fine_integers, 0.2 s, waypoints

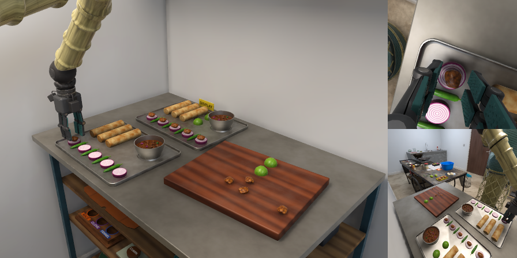R 676 147 49, 0 0 -100, 98 -18 0, 40. Base. Camera -115 -866 639, 76 48 -43, 53 -85 0
67563,14670,4948,24116,20092,30,3999,0,0,0

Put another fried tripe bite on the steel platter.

67494,12385,7826,24121,20086,38,4476,8,0,-1
